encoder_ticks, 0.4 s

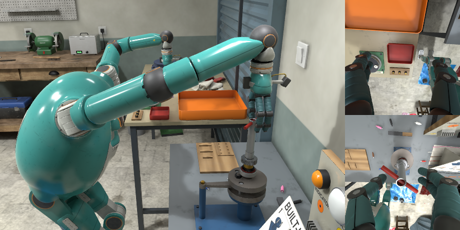R joints 136 56 -88 36 -75 110 -83, 630 -324 362, 0 1 -100, 6 -100 -1, 68, tips 0 -44 146, 12 41 147, -12 42 147. L joints 125 122 -87 109 -72 100 -75, 362 499 252, 1 0 -100, 0 -100 0, 126, tips 0 75 145, 12 -74 147, -12 -74 147. Torso joints 397. Base. Camera 390 -1140 726, -1 92 -38, 100 0 -2
3590,2684,1042,2456,1191,3304,1100,68,0,-44,146,12,41,147,-12,42,147,3471,3432,1058,3284,1224,3184,1194,126,0,75,145,12,-74,147,-12,-74,147,397,0,0,2048

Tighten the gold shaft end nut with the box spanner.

3592,2701,1041,2490,1197,3300,1227,67,0,-43,146,12,41,147,-12,42,147,3471,3432,1058,3284,1224,3184,1194,126,0,75,145,12,-74,147,-12,-74,147,397,0,0,2048
